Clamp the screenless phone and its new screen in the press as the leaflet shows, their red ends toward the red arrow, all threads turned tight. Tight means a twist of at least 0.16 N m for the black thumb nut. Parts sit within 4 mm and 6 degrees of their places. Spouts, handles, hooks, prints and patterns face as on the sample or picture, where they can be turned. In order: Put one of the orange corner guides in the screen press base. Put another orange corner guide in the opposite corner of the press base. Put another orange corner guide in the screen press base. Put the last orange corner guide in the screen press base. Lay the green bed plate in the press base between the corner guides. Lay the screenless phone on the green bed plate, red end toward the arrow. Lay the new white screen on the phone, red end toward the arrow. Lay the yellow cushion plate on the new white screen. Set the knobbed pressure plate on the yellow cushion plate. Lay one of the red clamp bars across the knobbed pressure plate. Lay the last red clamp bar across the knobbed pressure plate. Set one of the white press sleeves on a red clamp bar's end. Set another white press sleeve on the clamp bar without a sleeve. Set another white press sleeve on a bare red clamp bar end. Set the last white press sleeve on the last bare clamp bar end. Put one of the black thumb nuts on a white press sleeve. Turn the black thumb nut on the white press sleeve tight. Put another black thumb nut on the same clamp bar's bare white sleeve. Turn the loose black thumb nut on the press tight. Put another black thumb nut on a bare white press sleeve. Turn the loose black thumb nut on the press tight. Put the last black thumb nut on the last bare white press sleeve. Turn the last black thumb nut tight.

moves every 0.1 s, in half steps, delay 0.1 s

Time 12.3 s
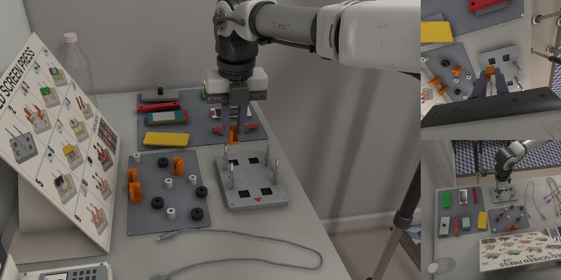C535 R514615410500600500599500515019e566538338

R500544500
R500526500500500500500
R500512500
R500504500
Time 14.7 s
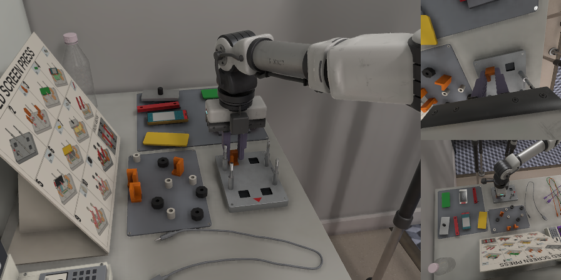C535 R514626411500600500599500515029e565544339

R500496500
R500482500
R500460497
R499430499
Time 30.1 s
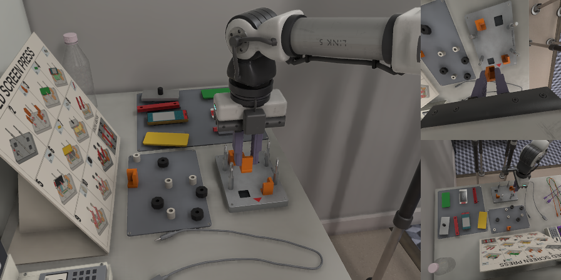C535 R518614386501600500599499515019e585535330

R500542500
R500524500
R500512500
hold
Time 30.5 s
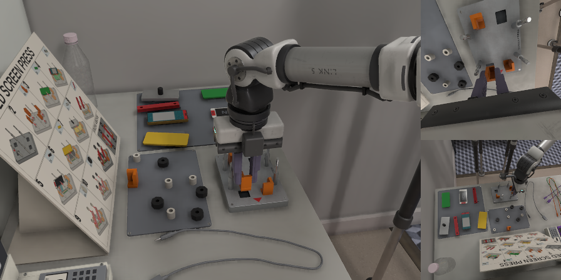C535 R518622386501600500599499515019e584538330

R500502500
hold
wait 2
R500510500
R500518500
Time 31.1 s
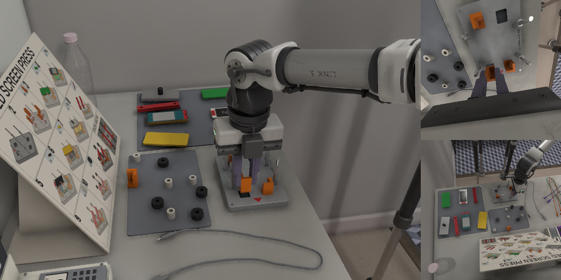C535 R518622386501600500599499515019e584539330

R500520500
R500514500500500503500
R500512500
R500512500500500500500
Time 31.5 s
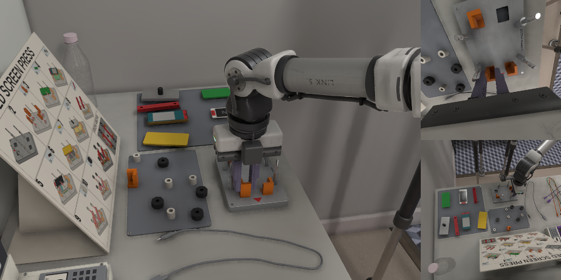C535 R518626386500600500599500515019e584541330

hold
hold
R500502500500500500511
hold
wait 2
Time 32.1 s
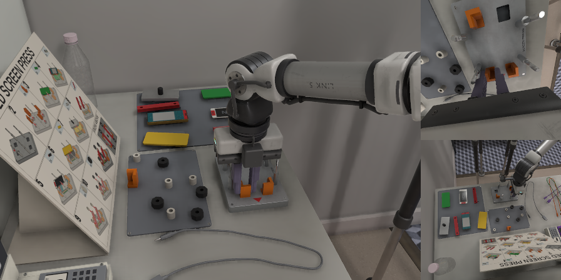C535 R518627386500600500599500515019e584541330

hold
R500500500
R500498500
R500484500e506498498
R500462500
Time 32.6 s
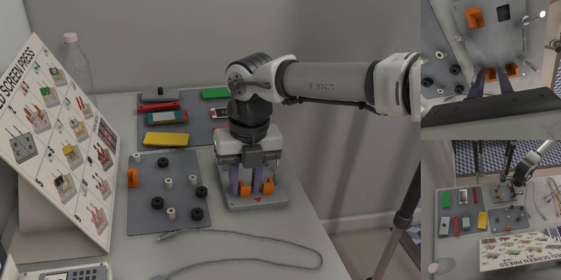C535 R518627386500600500599500515030e584541330

R500430500
R494408500500500500504
R467412505500502500500
R434434513500504500500
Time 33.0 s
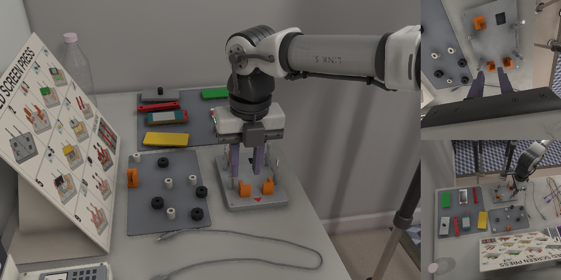C535 R517611386499600500599501515030e585532330

R407468521500506500500
R394498522499508499500
R390518523500508500500
R391528522500506500500
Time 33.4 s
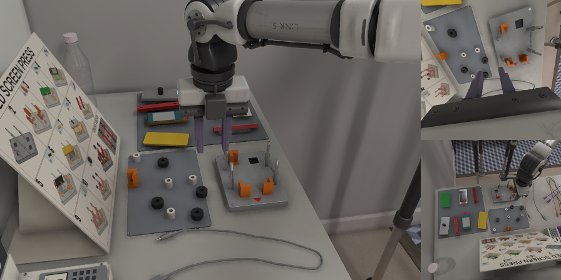C535 R497606390500600500600500510034e567533339

R395532521500506500500
R398534521500506500500
R405536520500506503500
R415538516500506503500
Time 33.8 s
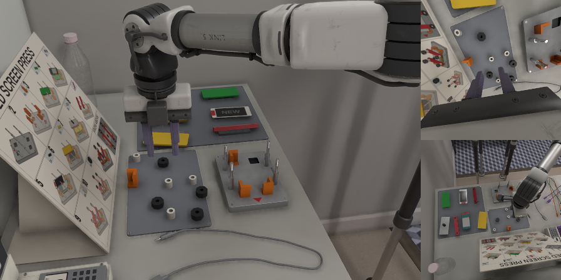C535 R475612395501600500600499505034e550540351

R440536511
R463532506499502501500
R483522502
R494514500
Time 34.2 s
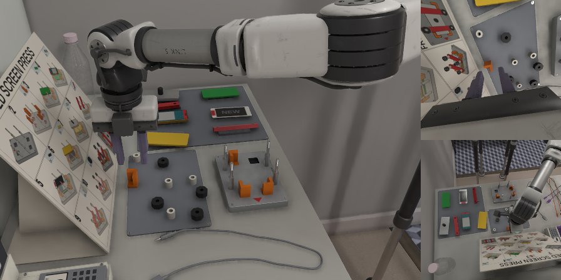C535 R463619397501600500600499503034e544544358

hold
R500502500
hold
hold
hold
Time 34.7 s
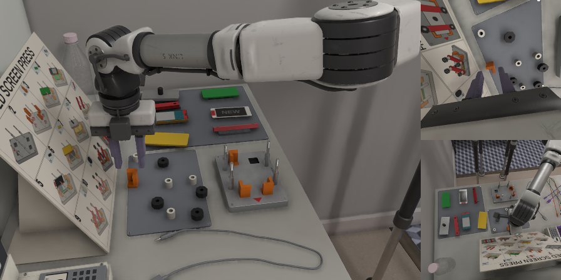C535 R463620397500600500600500503034e544545358

R499510499500502500500
R499522499
R500530500
R500530500
R500526500
